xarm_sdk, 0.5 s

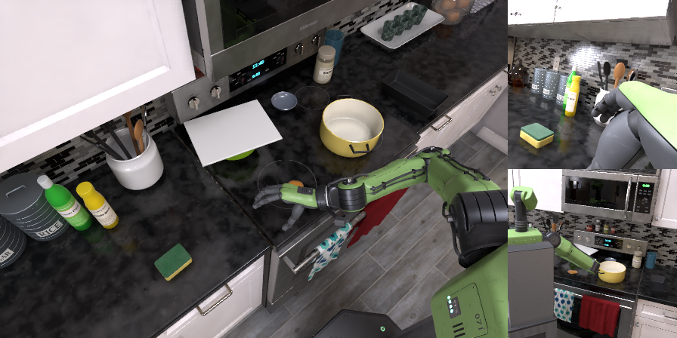R 474 -264 169, 58 28 -76, 80 -33 50, 90, tips 15 -6 124, 21 100 125, 4 99 125, -12 100 122. Camera 467 167 992, 7 -58 -81, -99 -12 -1
arm.set_servo_cartesian([473.5, -264.3, 169.0, 147.0, -24.5, 82.9])
arm.set_gripper_position(800)
arm.move_thumb(15.2, -5.9, 124.2)
arm.move_index(21.0, 99.5, 125.4)
arm.move_middle(4.0, 99.3, 125.3)
arm.move_ring(-12.5, 99.6, 121.7)

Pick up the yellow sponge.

arm.set_servo_cartesian([573.5, -221.6, 161.6, 143.5, -33.1, 76.0])
arm.move_thumb(15.1, -6.1, 124.1)
arm.move_middle(4.0, 99.1, 125.3)
arm.move_ring(-12.5, 99.5, 121.7)
